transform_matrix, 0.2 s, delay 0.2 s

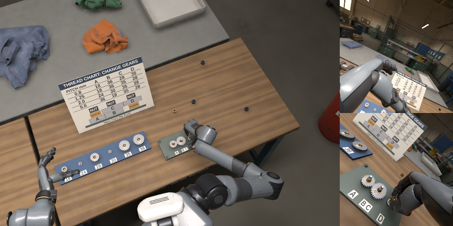R 371 -468 917, 0 0 -100, 97 -23 0, 11, tips 17 29 124, 24 58 124, 6 56 125, -13 42 56. L 486 84 1364, 15 -88 -45, -99 -15 -4, 96, tips 17 13 122, 29 -106 123, 6 -107 125, -18 -107 121. Base. Camera -73 108 2581, 32 -32 -89, -69 -72 0
right matrix: 0.232 0.973 -0.003 0.371 0.973 -0.232 0.000 -0.468 -0.001 -0.003 -1.000 0.917; gripper: 0.011; thumb: 0.017 0.029 0.124; index: 0.024 0.058 0.124; middle: 0.006 0.056 0.125; ring: -0.013 0.042 0.056
left matrix: 0.028 -0.988 0.152 0.486 -0.456 -0.148 -0.878 0.084 0.890 -0.045 -0.454 1.364; gripper: 0.096; thumb: 0.017 0.013 0.122; index: 0.029 -0.106 0.123; middle: 0.006 -0.107 0.125; ring: -0.018 -0.107 0.121
base: 0.000 0.000 0.000

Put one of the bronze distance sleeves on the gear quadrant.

right matrix: 0.233 0.972 -0.002 0.371 0.972 -0.233 0.000 -0.469 0.000 -0.002 -1.000 0.898; gripper: 0.000; thumb: 0.018 0.043 0.120; index: 0.023 0.050 0.122; middle: 0.006 0.050 0.122; ring: -0.013 0.042 0.057
left matrix: 0.028 -0.988 0.152 0.486 -0.456 -0.148 -0.878 0.084 0.890 -0.045 -0.455 1.364
